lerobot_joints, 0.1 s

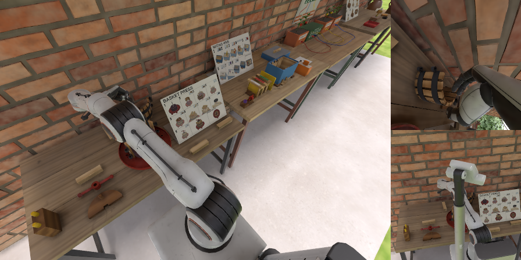R joints -12 65 49 -82 77 23, 839 -40 168, -25 -64 -72, 93 -36 -1, 46, tips 22 33 176, 33 100 178, 9 100 178, -14 57 93, -31 55 84. Torso joints 581. Base. Camera 4 110 862, 50 -39 -77, -62 -79 0
{"j1.pos": -12.4, "j2.pos": 65.0, "j3.pos": 48.8, "j4.pos": -82.0, "j5.pos": 77.2, "j6.pos": 23.0, "grip.pos": 34, "thumb_x.pos": 21.6, "thumb_y.pos": 32.6, "thumb_z.pos": 176.1, "index_x.pos": 33.5, "index_y.pos": 100.3, "index_z.pos": 178.0, "middle_x.pos": 8.7, "middle_y.pos": 100.4, "middle_z.pos": 177.9, "ring_x.pos": -13.8, "ring_y.pos": 57.1, "ring_z.pos": 93.5, "little_x.pos": -30.6, "little_y.pos": 55.1, "little_z.pos": 84.5, "t1.pos": 581.2, "forward.pos": 0.0, "left.pos": 0.0, "turn_left.pos": 0.0}

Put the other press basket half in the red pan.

{"j1.pos": -12.5, "j2.pos": 65.0, "j3.pos": 49.0, "j4.pos": -82.5, "j5.pos": 76.9, "j6.pos": 23.3, "grip.pos": 34, "thumb_x.pos": 21.7, "thumb_y.pos": 32.3, "thumb_z.pos": 176.1, "index_x.pos": 33.4, "index_y.pos": 100.3, "index_z.pos": 178.0, "middle_x.pos": 8.7, "middle_y.pos": 100.4, "middle_z.pos": 177.8, "ring_x.pos": -13.9, "ring_y.pos": 57.3, "ring_z.pos": 92.9, "little_x.pos": -30.1, "little_y.pos": 55.3, "little_z.pos": 84.2, "t1.pos": 581.1, "forward.pos": -0.1, "left.pos": -0.1, "turn_left.pos": 0.0}
